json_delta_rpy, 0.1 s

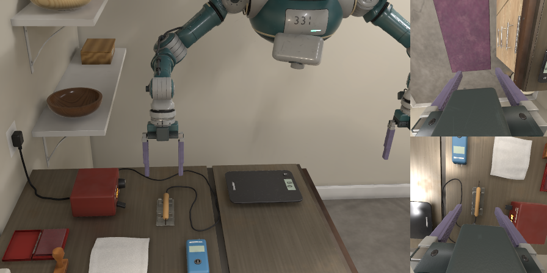R 348 -411 142, 21 0 -98, -1 -100 0, 80. L 312 274 157, 0 0 -100, 0 -100 0, 80. Camera 1396 -388 818, -88 7 -48, 7 100 2

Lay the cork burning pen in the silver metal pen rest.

{"done": true}
